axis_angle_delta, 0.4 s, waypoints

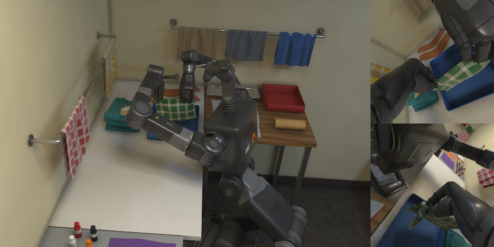R 315 -164 218, 0 0 -100, -37 93 0, 0, tips 13 37 125, 24 49 125, 5 52 126, -13 49 122, -28 49 109. L 458 -107 217, 0 1 -100, -37 93 1, 1, tips 15 -36 126, 20 -51 126, 4 -52 126, -12 -47 122, -28 -49 109. Base. Camera -366 1486 1246, 33 -77 -55, -91 -42 4

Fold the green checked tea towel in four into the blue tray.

right position: 2.4 -5.8 -0.3; rotation: -0.93 0.15 -0.33 0.3; thumb: 0.5 2.8 -1.1; index: -0.5 -1.3 -0.6; middle: 0.0 -0.8 -0.4; ring: 0.1 -0.2 0.0; little: 0.0 0.0 0.0
left position: 2.4 -5.7 -0.3; rotation: -0.23 -0.94 0.26 0.3; gripper: 0.0; thumb: 0.3 -2.9 -1.2; index: -0.1 1.6 -0.6; middle: 0.0 0.7 -0.3; ring: 0.0 0.0 0.0; little: 0.0 -0.1 0.0
base: 0.0 0.0 0.0
